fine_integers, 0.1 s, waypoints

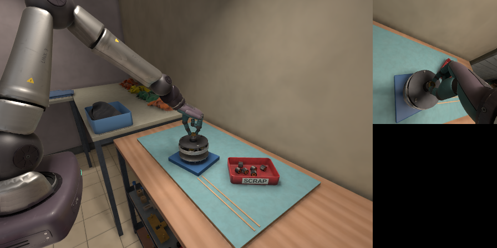R 569 180 153, 0 0 -100, 96 -26 0, 5, tips 15 33 124, 16 60 125, 7 45 63, -10 43 55, -22 41 51. Base. Camera 273 -457 502, 35 84 -41, 92 -40 -3
56871,18002,15283,-24971,-19047,-35,474,1539,3262,12436,1554,6003,12534,680,4470,6305,-1025,4326,5539,-2190,4139,5058,0,0,0

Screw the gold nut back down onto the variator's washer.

56893,17989,15375,-29363,-11098,-38,0,1716,4930,11889,1878,4438,11995,674,4419,6324,-1053,4271,5555,-2109,4046,5137,-8,-46,-1
